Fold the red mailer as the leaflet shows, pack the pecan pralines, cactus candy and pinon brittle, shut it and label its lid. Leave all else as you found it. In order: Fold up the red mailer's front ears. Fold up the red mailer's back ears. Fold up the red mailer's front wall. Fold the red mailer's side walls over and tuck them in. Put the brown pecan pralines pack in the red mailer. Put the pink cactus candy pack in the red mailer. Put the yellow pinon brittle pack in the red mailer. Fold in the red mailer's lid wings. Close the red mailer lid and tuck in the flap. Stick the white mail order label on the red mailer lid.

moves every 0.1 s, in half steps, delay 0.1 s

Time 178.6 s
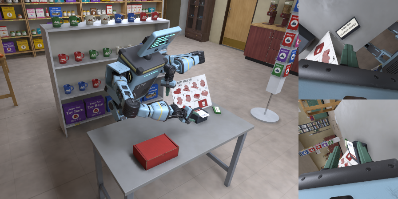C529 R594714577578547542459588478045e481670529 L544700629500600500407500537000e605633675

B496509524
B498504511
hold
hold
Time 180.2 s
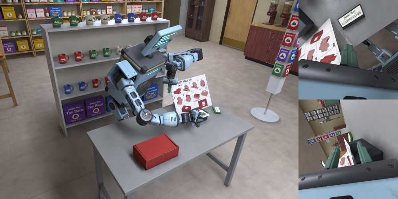C529 R616733605581526552478597486045e499705556 L548700639500600500404500529000e604633691

hold
R500500500500500500460
R500500500500500500460
R500500500500500500463
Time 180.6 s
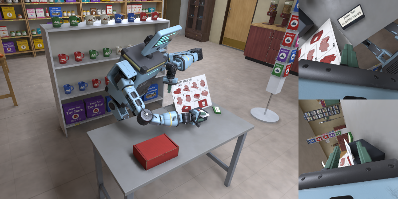C529 R617733605581526552478597486030e500705557 L548700639500600500404500529000e604633691

hold
hold
hold
hold
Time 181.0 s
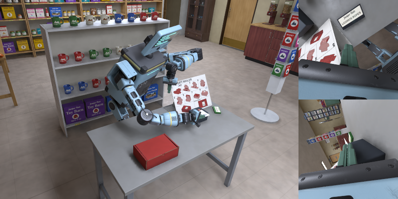C529 R617733605581526552478597486000e500705557 L548700639500600500404500529000e604633691

hold
R508490487498500502500 L530512472496506503500
R517476476499500504500 L563522443490512503500
R524464469497502504500 L578526433488514504500
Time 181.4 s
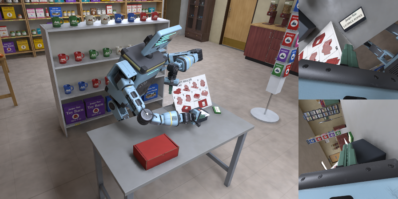C529 R618731604581527552477596486000e500705556 L552701635499600498405499532000e605634691

R517460479495498507500 L573526432490514503500e511528507
R497442476493488507500e510446466 L572526434490514503500
R472430470495478507500e490452459 L574526434488514504500
R445438455495468505500 L575526431488512504500
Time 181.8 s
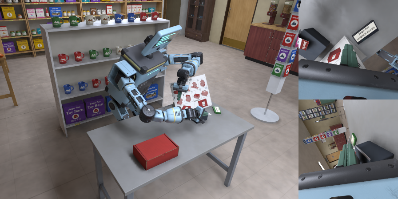C529 R618719597575534557473594480000e503692549 L570708618494599490410499544000e607644693

R428450443497458504500 L573524432488512504500
R419456436497454504500 L572524434488514504500
R421458440498456502500 L566524439488514502500e495524475
R451472462500472500500 L541514462e496512482
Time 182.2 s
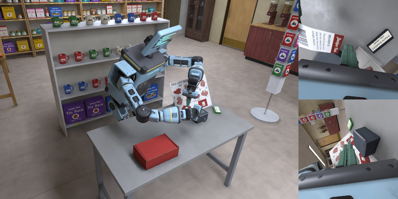C529 R603709586556538574478593470000e497690543 L584713605489598484414499551000e607650690

L514504486
R498502502
hold
hold
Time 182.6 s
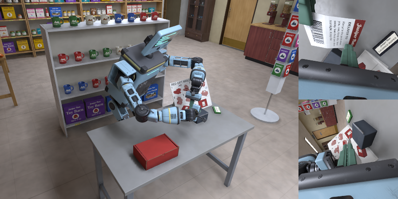C529 R599707583549537579480593468000e496688542 L588715602489598482415500553000e607652688

hold
R500502500
R500504500 L498498498
hold
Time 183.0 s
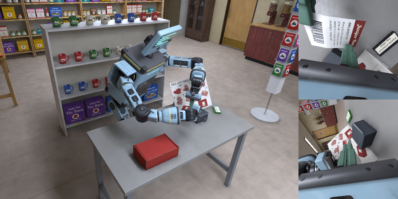C529 R599707583549537579480593469000e496688542 L588714602490598482415501553000e607652688

hold
hold
B501498496
B503493485
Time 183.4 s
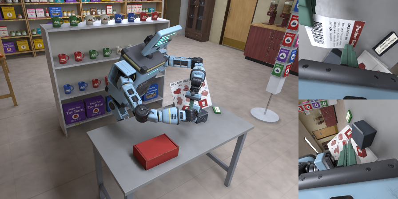C529 R599708582550537578480593469000e495688541 L587714601489598482415501553000e607652687

B505486470
B507480456
R497500494 B509474444
B510470436
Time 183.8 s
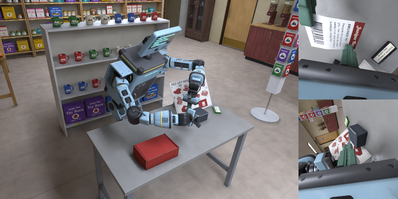C529 R587708563558537573477593471000e483688535 L578714584488598483421500562000e606652671

B510468432
B510469432
B509471436
B508474443
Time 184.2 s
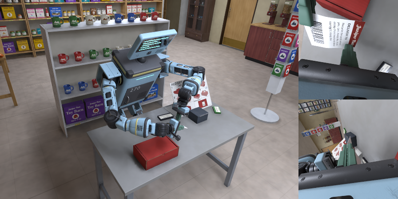C529 R554708525573537558471593477000e443688521 L549714547484598487438500578000e596652622

B507479454
B506485467
B503493482
hold
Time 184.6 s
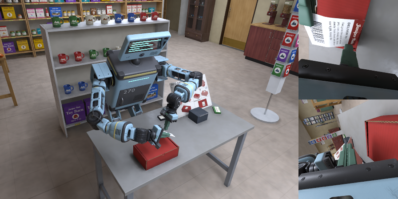C529 R536708510579537549469593480000e425688519 L534714533483598489447500585000e588652602

hold
hold
hold
hold
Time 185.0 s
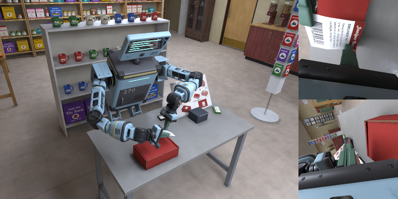C529 R537708512578537550468593480000e426688519 L535714534483598489446501584000e589652603

hold
hold
R472528475 L487506494
R445556455 L474512485
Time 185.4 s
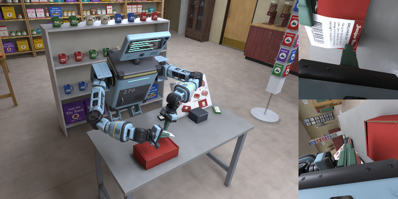C529 R535710510578538550468593480000e425689519 L534715533483598488446501584000e588652602

R446570457 L467516480
R462564475 L467514482
R481550493 L470514484
R494530499 L470514484
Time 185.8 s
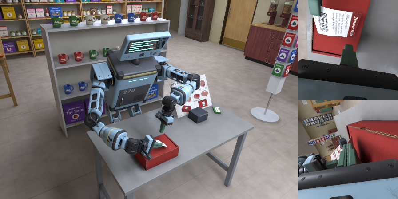C529 R526722503578537550468593480000e422694521 L527718530483598489446500584000e584654598

R498516502 L470514484
L472514486
R500500500 L483508490
hold
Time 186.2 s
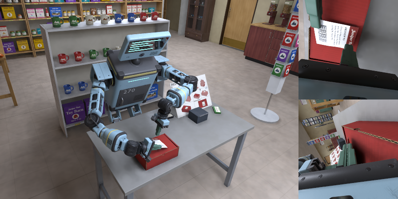C529 R525725504578537550468593480000e422695522 L521721527483598489446500584000e578656593

hold
hold
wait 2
R502498500 L502500502
hold
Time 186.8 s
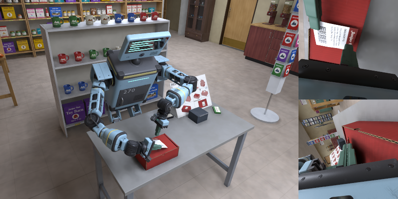C529 R525725504578537550468593480000e422695522 L520721527483598489446501584000e578656593

hold
hold
R499500504 L496512501e498500498
R499500508 L492524501e496506497
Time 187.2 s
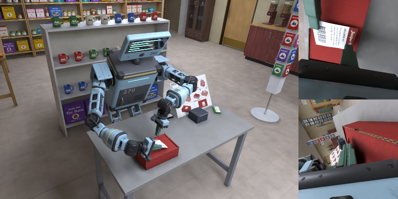C529 R526725504578537550468593480000e422695522 L521721527483598488446501584000e578656593

R499500506 L492528497e491514493
L493528493e491516495
L495532495e491518495
L498536500e496518499
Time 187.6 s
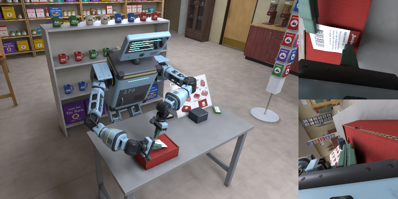C529 R525725505578537549468593480000e421695522 L519726526483598488446501584000e576659592

L500532500
R500500500500500500516 L500524500
L500518502
hold
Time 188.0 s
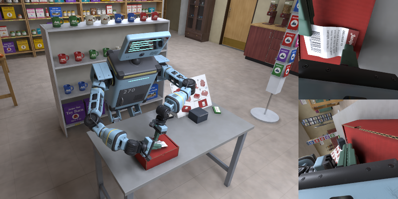C529 R525724505578537549468593480014e421695522 L519731526483598488446501584000e576662592

hold
R495500495
R470494474e483488492
R445486451e470480488
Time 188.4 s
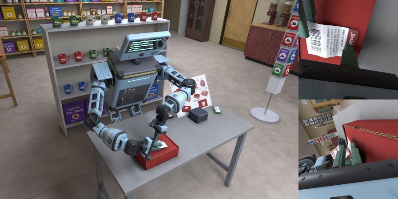C529 R524725504578537550468593480016e419694522 L519731526483598488446501584000e576662592

R428472445496500503500e458474488 L500518502
R425464456495500507500e450470489 L500514502
R424458462495500507500e446466491 L504498497
R425460468497500506500e449466493 L509484489
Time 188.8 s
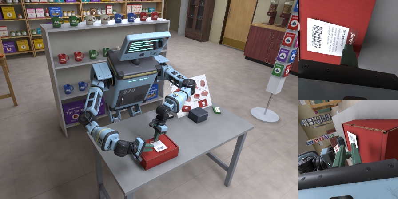C529 R508718494577541548465591478016e409688520 L519731526483598488446501584000e576662591

R425458468495500509500 L520480469
R430460471495500509500 L526492456
R455474482 L522518467
L510532485
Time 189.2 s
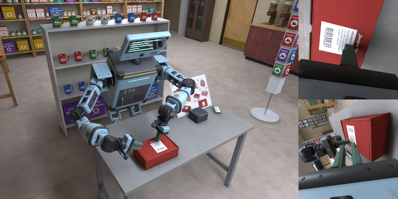C529 R494710488575547547461588475016e401683519 L523729520483598489446500584000e574661590

L503524496
R502500500 L502512500500500500500
L505496495
L510482487
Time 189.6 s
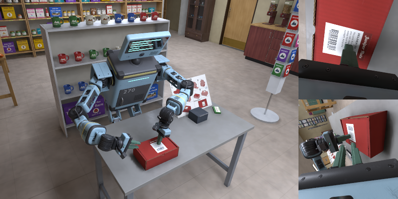C529 R492709488575547547460588475016e400682519 L524732518482598489447500585000e572664589

L522478469e487486490
L529492458e473496481
L520518467e476512487
L508532485
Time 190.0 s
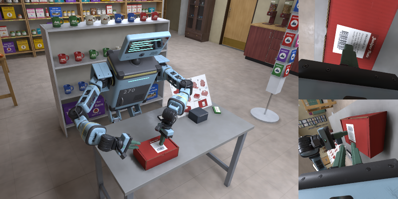C529 R492709488575547547460588475016e400682519 L528729512483598489447500585000e569662587

L503524496
hold
hold
hold
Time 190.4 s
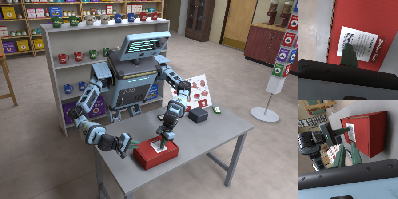C529 R492709488575547547460588475016e400682519 L529732510482598489447500585000e567665587

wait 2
R502502498
hold
R501502496
hold
R502502498
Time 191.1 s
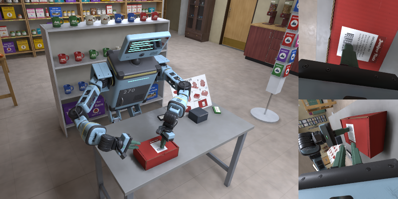C529 R492709488575547547460588475016e400682519 L529732510482598489447500585000e567665587

hold
R496498499500500500540 L504490499
R486492498500500502540 L506450499
R480488499498500502540 L514422514498500500540
R478486501498500500540 L528428545500500500540e557454535
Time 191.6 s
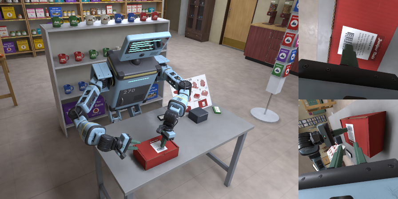C529 R491709487575547547460588475036e399682519 L529728510482598489447500585000e568662587

R478486501500500502540 L539444565500500500540e571460549
R478486501500500502540 L544452575500500500540e575466561
R478488499498500502531 L545456577502500500540e567470562
R478488499 L544456575502500502540e561472564
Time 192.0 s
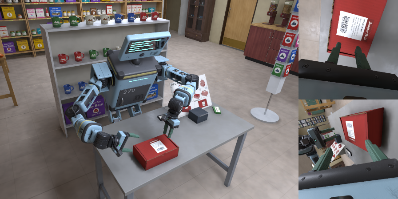C529 R485705487574549546459587474100e394679520 L539713524483598488446501584052e587651600

R478488501 L542458575502502502540
R478486499 L545456577500500500537
R484490500498498502500 L534466558500500500500
R492496501 L516484528
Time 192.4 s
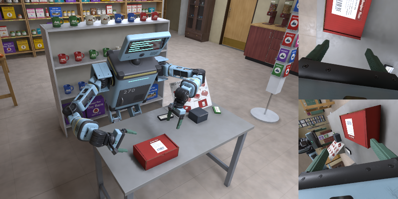C529 R480702487574549546458587474110e391678521 L549703540483598488446501584109e598647615

R498502498500500500500
hold
hold
hold
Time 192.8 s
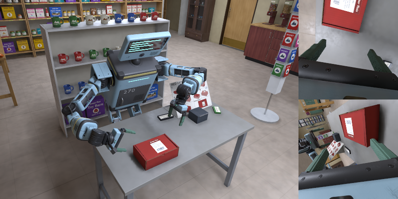C529 R480702487573550546458587473110e390678521 L550702542482598489447500585110e598647615

hold
R500500500
hold
hold
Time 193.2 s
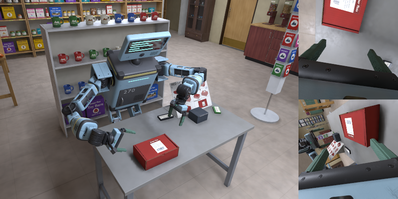C529 R480702487573550546458587473110e391678521 L550702542482598489447500585110e598647615

hold
hold
hold
hold
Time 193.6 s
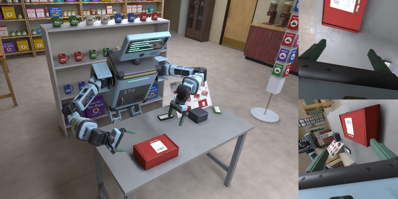C529 R480702487573550546458587473110e390678521 L550702542482598489447500585110e598647615

done
